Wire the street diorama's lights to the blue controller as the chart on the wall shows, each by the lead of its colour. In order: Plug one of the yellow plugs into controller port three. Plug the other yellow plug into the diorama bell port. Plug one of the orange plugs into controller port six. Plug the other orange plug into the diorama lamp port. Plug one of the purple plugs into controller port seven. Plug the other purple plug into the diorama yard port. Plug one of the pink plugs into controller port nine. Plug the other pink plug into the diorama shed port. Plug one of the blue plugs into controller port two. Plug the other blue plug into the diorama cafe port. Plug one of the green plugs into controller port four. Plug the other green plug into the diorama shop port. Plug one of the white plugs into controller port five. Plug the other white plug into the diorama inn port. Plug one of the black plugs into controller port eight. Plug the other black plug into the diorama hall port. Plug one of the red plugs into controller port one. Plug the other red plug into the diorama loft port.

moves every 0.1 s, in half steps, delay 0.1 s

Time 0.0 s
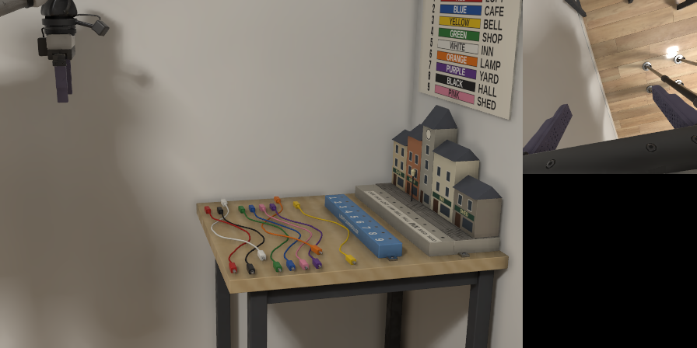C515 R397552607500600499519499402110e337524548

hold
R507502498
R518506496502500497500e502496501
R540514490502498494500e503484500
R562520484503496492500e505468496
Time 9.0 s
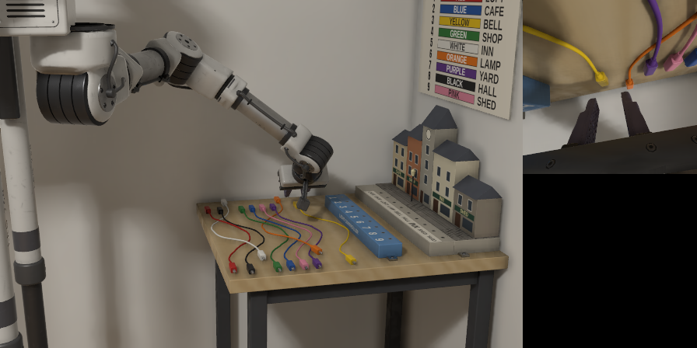C515 R520619662485560579402500481032e455531613

R509482501500494500500
R513494502500494500500
R512514503
R509516501
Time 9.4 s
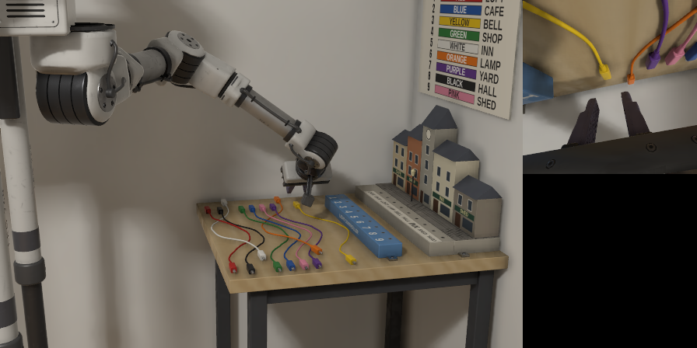C515 R522617662483560578402500478032e457531612

hold
hold
hold
R497510501498498499487
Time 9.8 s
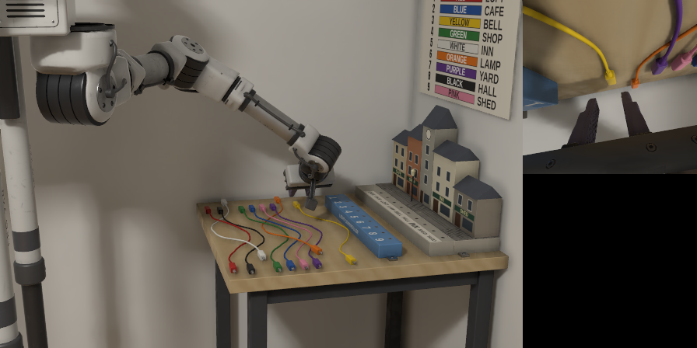C515 R523619662482560578403500478032e459533612

R497522501
R497528501
R498526499
R498524499
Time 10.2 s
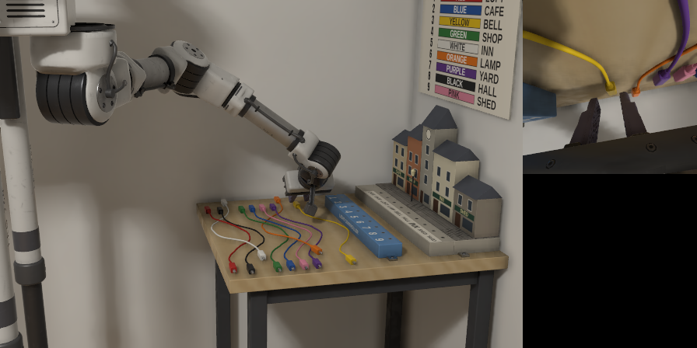C515 R522623662482561577403500477021e459536612

R500524500
R502514501e500518500
R500510500498500499481
hold
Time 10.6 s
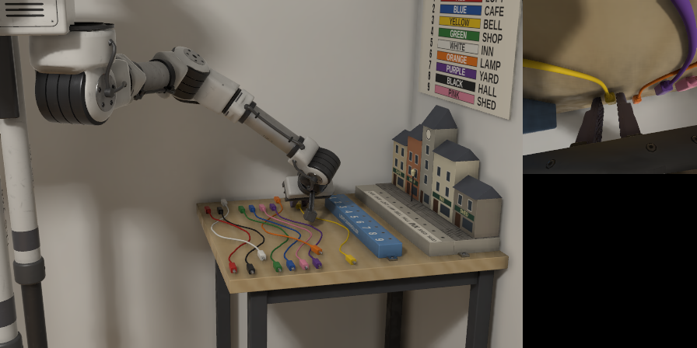C515 R522626662481560578403500476013e459539611

hold
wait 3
R503482499494496494500
R506454499490490486500
R508438496485480476500
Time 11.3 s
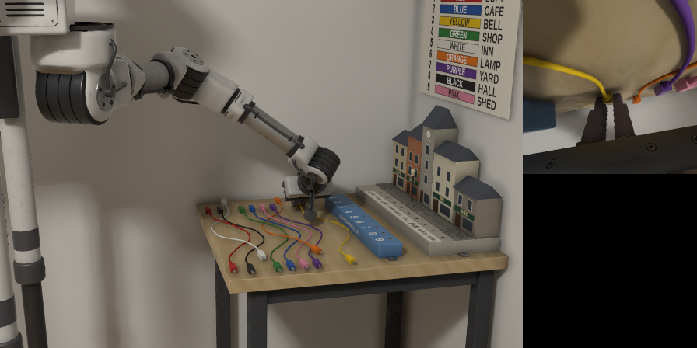C515 R522625662482562576403501476011e458539612

R512446486479472467500
R518460476476470463500
R523468469476468463500
R525476466476468463500e482496505
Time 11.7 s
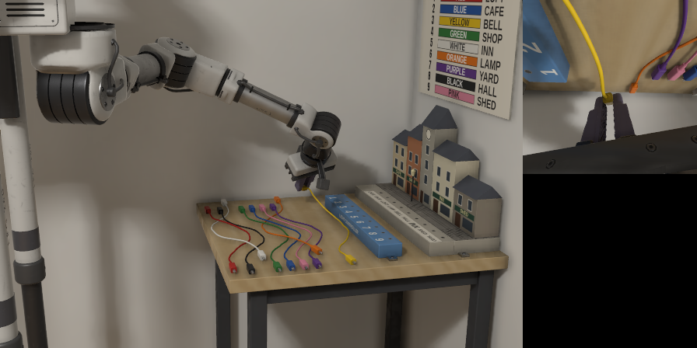C515 R525614659484576563411518457011e452534614

R527480463475470462500
R525484462475470462500
R524486463475468462500
R523486465478468461500
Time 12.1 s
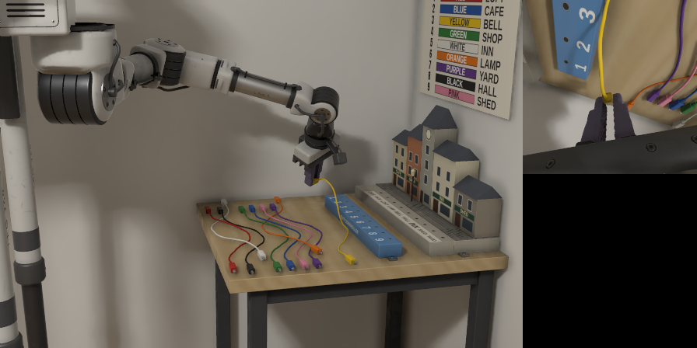C515 R530609651495589546431530434011e447534616

R523484465478470461500
R522486462475470462500
R523486465475468462500e463524505
R526490467475468462500e465526503
